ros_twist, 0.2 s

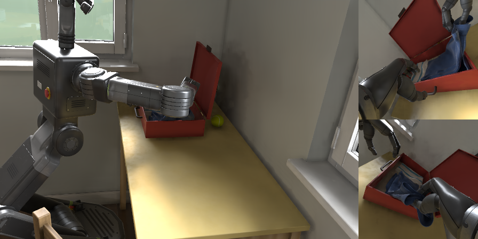R 467 -188 157, 12 21 -97, 50 83 24, 0, tips 17 42 123, 22 58 126, 4 57 125, -12 52 122, -28 53 109. L 372 28 138, 42 -4 -91, -90 7 -42, 60, tips 15 -10 124, 21 -84 126, 4 -84 125, -13 -84 122, -28 -87 109. Base. Camera -496 -1355 818, 58 69 -43, 79 -61 8

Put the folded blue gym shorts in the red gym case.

right_twist: {linear: {x: 0.014, y: 0.022, z: 0.008}, angular: {x: -0.03, y: 0.02, z: 0.00}}
right_gripper: {position: 0.000}
right_thumb: {thumb_x: 0.000, thumb_y: 0.000, thumb_z: 0.000}
right_index: {index_x: 0.000, index_y: 0.000, index_z: 0.000}
right_middle: {middle_x: 0.000, middle_y: 0.000, middle_z: 0.000}
right_ring: {ring_x: 0.000, ring_y: 0.000, ring_z: 0.000}
right_little: {little_x: 0.000, little_y: 0.000, little_z: 0.000}
left_twist: {linear: {x: 0.000, y: 0.000, z: 0.000}, angular: {x: 0.00, y: 0.00, z: 0.00}}
left_gripper: {position: 0.059}
left_thumb: {thumb_x: 0.000, thumb_y: 0.000, thumb_z: 0.000}
left_index: {index_x: 0.000, index_y: 0.000, index_z: 0.000}
left_middle: {middle_x: 0.000, middle_y: 0.000, middle_z: 0.000}
left_ring: {ring_x: 0.000, ring_y: 0.000, ring_z: 0.000}
left_little: {little_x: 0.000, little_y: 0.000, little_z: 0.000}
cmd_vel: {linear: {x: 0.000, y: 0.000}, angular: {z: 0.00}}
